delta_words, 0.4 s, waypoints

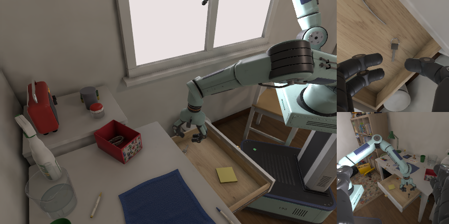R 260 143 1124, -13 22 -97, -97 16 17, 152, tips 0 -92 177, 15 90 178, -15 90 178. L 87 700 723, -9 100 1, -96 -9 27, 37, tips 0 32 161, 15 -27 160, -15 -27 160. Camera 787, -1 60 80, 100 2 0

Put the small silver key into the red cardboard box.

R right 0 L down 37 near 1 ccw 2 tipright 3 close 4t500496498i500501500m500501500
